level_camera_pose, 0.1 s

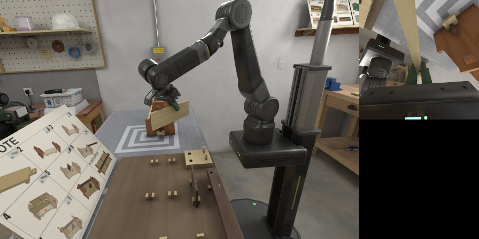R -32 271 805, 36 82 45, -78 1 62, 9. Base. Camera 453, -2 38 93, 100 5 0
R492568451536582545422501562009 B500500500

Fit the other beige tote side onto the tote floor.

R492567456528581552412500548000
